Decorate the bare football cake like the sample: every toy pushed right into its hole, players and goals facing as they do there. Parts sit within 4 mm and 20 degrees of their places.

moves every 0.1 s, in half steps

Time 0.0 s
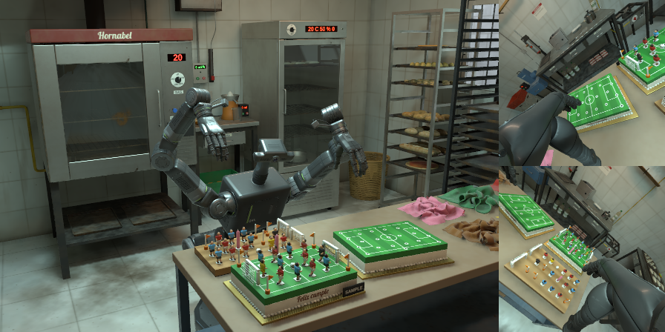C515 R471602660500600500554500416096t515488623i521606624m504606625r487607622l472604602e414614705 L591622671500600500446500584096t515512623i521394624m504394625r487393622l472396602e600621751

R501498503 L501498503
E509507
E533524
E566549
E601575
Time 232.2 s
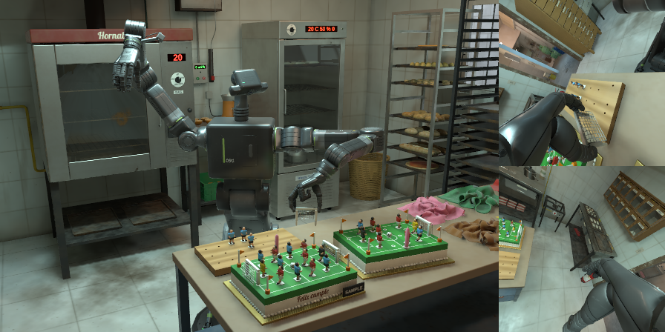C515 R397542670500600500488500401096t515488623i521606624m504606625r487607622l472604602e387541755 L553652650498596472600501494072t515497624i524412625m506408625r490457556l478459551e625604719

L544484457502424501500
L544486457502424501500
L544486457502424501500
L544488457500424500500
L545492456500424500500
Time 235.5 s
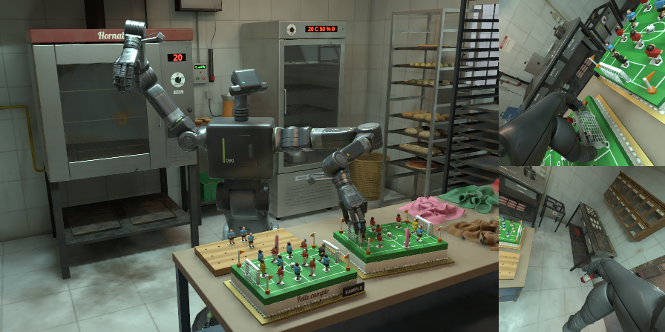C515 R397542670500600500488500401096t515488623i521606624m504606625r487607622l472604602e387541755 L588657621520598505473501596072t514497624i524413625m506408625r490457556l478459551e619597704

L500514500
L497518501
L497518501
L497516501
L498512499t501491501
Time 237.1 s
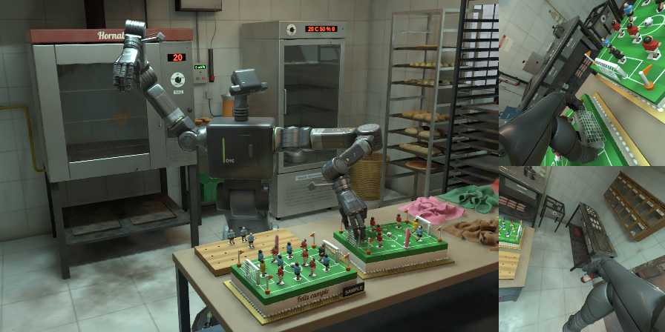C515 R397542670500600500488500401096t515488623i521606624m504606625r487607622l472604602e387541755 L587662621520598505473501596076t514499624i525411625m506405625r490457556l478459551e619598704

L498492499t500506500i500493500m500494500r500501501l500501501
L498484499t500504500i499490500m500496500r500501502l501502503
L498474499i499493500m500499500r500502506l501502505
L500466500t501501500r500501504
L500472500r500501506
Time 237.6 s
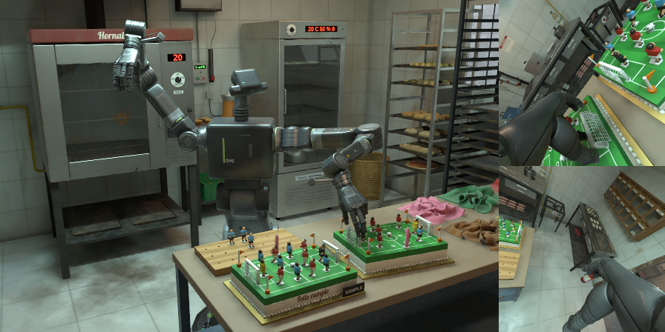C515 R397542670500600500488500401096t515488623i521606624m504606625r487607622l472604602e387541755 L588657621520598505473501596088t515504624i524402625m506402625r490459561l479461556e619598704

Lr500501505l500500502
hold
Ll500500502
Lr500500501
L488500504t500494500i500507500m500505500l500500502
L472500510500498500500t500489500i500513500m500511500
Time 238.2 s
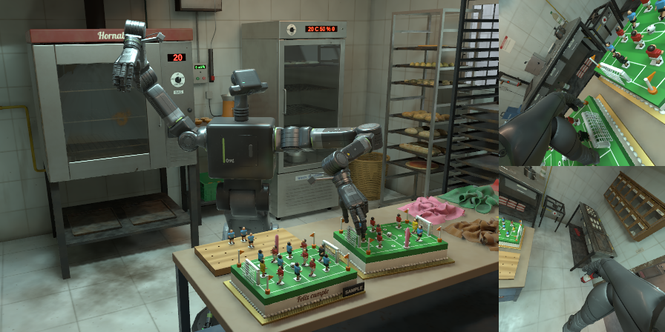C515 R397542670500600500488500401096t515488623i521606624m504606625r487607622l472604602e387541755 L587656621520598505473501596085t515504624i524403625m506403625r490460566l478461558e619598704

L441502518t500488500i500513500m500512500
L409504527500494500500t500489500i500513500m500512500
L383506536500494500500t500489500i500513500m500512500l501500500
L373506539500492500500t500489500i500512500m500512500e446478426
L373508539502492501500t500490500i500512500m500512500e438476424
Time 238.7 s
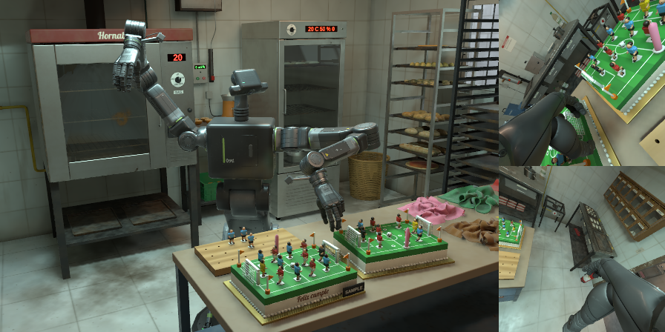C515 R397542670500600500488500401096t515488623i521606624m504606625r487607622l472604602e387541755 L566658628520598506469501595046t515485625i524425625m506423625r490460566l479461559e612595694

L375506537502492501500t500490500i500504500m501507500e425474419
L376510539502492501500t500491500i500504500m501505500e413478418
L376508539500494500500t500497500i500502500m500504500
L375510540500494500500i500501500m500501500
L375510540502492501500t500496499i500503500m500503499r500500499l500500499
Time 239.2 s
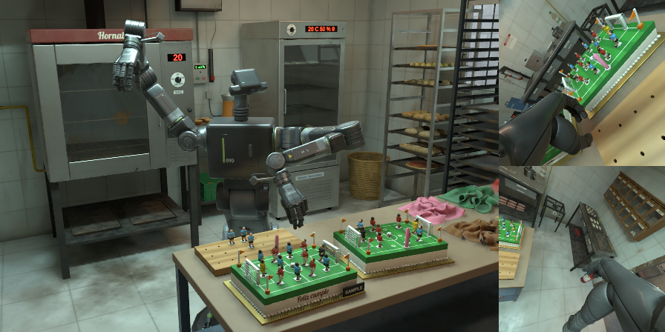C515 R397542670500600500488500401096t515488623i521606624m504606625r487607622l472604602e387541755 L536660637520598507464501593029t515476625i524432625m506432626r490460566l479461559e591590674

L376510539502492501500t500498500i500501500m500501500r499500500l500500501e379500436
L376510539502492501500t500496499m500502499r499500500l500500501e378502445
L378510540500494500500t499500500i500499500m500499500r500500501l500500501e370498456
L377508541500494500500t500501500e361484470
L392510537500494500500e377486481
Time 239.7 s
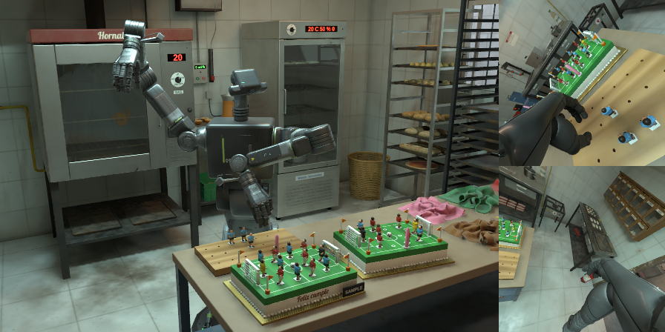C515 R397543670500600500488500401096t515488623i521606624m504606625r487607622l472604602e387541755 L506663647519598508458500591025t515473624i524433625m506433625r490460566l479461560e560590662

L421508526
L454506517501496503500
L483508507
L499506502
L503504499
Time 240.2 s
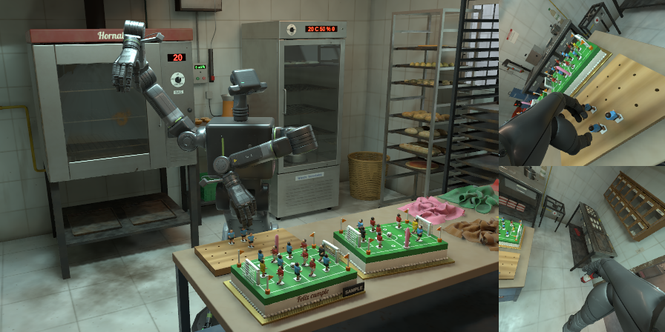C515 R397542670500600500488500401096t515488623i521606624m504606625r487607622l472604602e387541755 L494665650518598509455500589026t515474624i524433625m506432625r490460566l479461560e548591661

L503502499
hold
hold
hold
hold
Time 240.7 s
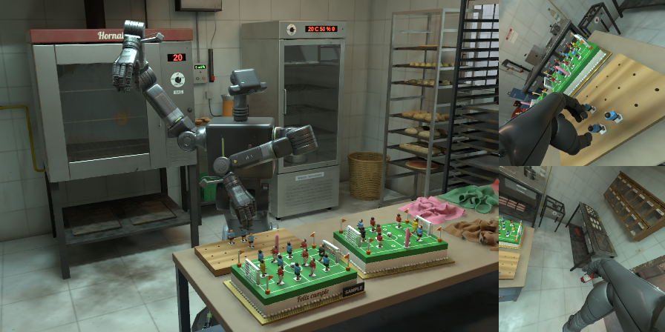C515 R397543670500600500488500401096t515488623i521606624m504606625r487607622l472604602e387541755 L494666650518598509455500589026t515474624i524433625m506432625r490460566l479461560e548591660

hold
hold
hold
L503498502
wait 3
L499514502t500498500i500502500m500502500
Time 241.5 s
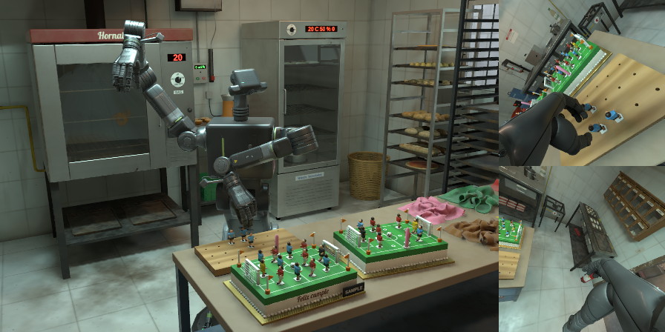C515 R397542670500600500488500401096t515488623i521606624m504606625r487607622l472604602e387541755 L494665650518598509455500590026t515474624i524433625m506432625r490460566l479461560e548591660

L497528505501502498500t500496500i500505500m500504500
L497536505t500496500m500504500
L499528502t500496500i500505500m500504500
L501518498t500497500i500505500m500504500
L503510499t500497500i500505500m500504500
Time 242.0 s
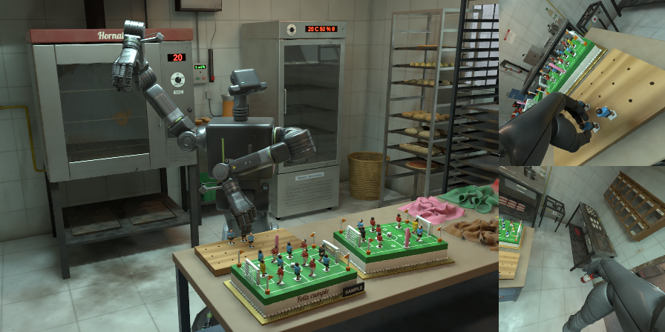C515 R397543670500600500488500401096t515488623i521606624m504606625r487607622l472604602e387541755 L494672651519598510456500590015t515469624i524439625m506438625r490460566l479461560e546595660

Lt500497500i500505500m500505500
Lt500496500i500505500m500505500
Lt499498500i500501500m500505500
Lt500499500i500502500m500501500
Lt500492497i499504498m500502498r500500498l500500499
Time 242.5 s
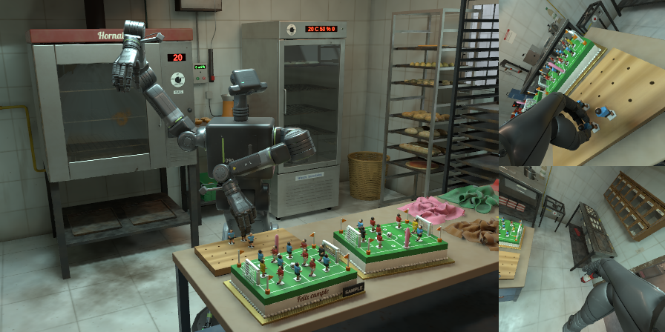C515 R397542670500600500488500401096t515488623i521606624m504606625r487607622l472604602e387541755 L494672651519598509456500590010t515468625i524443626m507443626r490460566l479461560e546595660

Lt501485495i498507497m499505497r500500497l501500497
L502498501t502482493i498509496m499507496
L502494501t502484495r500500497l501499497
L502482501m500508497r500500497l501500497
L502472501r500500497
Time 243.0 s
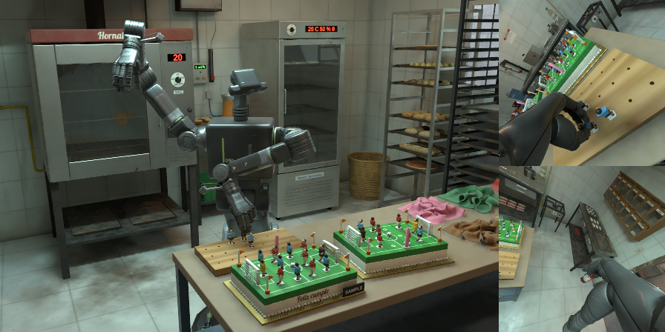C515 R397543670500600500488500401096t515488623i521606624m504606625r487607622l472604602e387541755 L494672651519598509456500590007t515465624i524444625m506443625r490460562l479460556e546595660

L502464501r500500497l500500498
L504460501e507472505
L514454497500504500500r500499497l500500498e519464508
L529454493500510500500e531446514
L555456487500520500500r500499498l500499498e566440521
